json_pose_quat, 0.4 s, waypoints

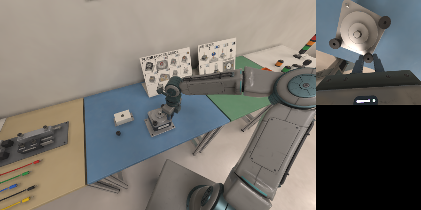R 371 287 130, 1 0 -100, 98 -21 1, 26. Base. Head 26 50. Camera -7 184 689, 58 28 -77, 44 -90 0
{"arm": {"position": [0.371, 0.287, 0.130], "rotation": [0.003, 0.779, 0.627, 0.002], "gripper": 0.026}, "base": [0.000, 0.000, 0.000], "head": [0.452, 0.873]}

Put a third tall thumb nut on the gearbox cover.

{"arm": {"position": [0.371, 0.287, 0.121], "rotation": [0.003, 0.780, 0.626, 0.004], "gripper": 0.000}, "head": [0.442, 0.867]}
